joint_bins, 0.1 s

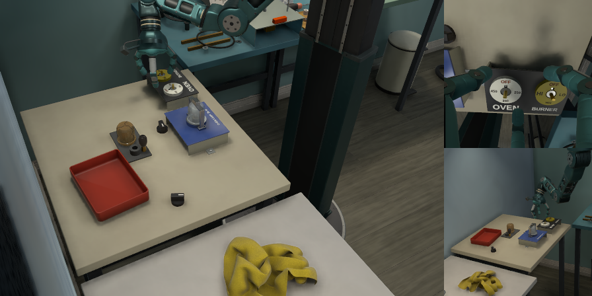R joints 59 31 72 39 -113 87, 357 -349 106, -5 1 -100, -67 -74 3, 77, tips 0 -47 152, 41 23 152, -41 24 152. Torso joints 800. Base. Camera 1097 646 896, -54 -51 -67, -71 71 4

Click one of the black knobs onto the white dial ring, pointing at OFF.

120 125 132 129 128 127 135 128 128 128 128 128 128 128 128 128 128 128 128 128
